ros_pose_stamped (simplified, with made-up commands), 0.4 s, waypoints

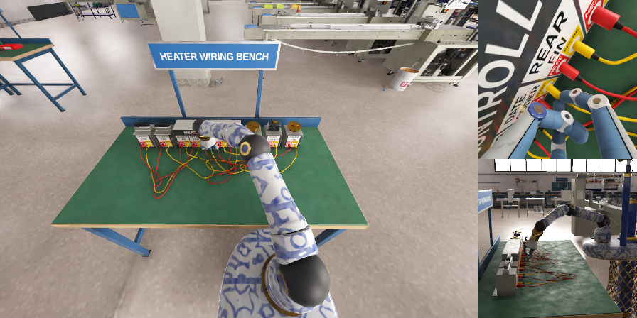R 703 315 51, 46 -2 -89, -89 -2 -46, 17, tips 0 28 99, 8 8 144, -8 7 144. Base. Head 0 49. Camera 16 151 711, 66 0 -75, 0 -100 0
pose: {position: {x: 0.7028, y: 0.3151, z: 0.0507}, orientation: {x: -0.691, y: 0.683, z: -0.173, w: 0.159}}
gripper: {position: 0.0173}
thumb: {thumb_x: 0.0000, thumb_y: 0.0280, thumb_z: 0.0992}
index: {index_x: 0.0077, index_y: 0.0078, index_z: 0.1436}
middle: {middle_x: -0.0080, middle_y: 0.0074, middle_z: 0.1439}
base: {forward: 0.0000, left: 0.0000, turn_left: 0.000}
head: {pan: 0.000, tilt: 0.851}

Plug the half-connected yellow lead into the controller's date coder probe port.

pose: {position: {x: 0.6938, y: 0.3138, z: 0.0428}, orientation: {x: -0.690, y: 0.683, z: -0.176, w: 0.162}}
gripper: {position: 0.0086}
thumb: {thumb_x: 0.0000, thumb_y: 0.0280, thumb_z: 0.1007}
index: {index_x: -0.0043, index_y: -0.0010, index_z: 0.1358}
middle: {middle_x: 0.0041, middle_y: -0.0016, middle_z: 0.1358}
base: {forward: 0.0001, left: 0.0000, turn_left: 0.000}
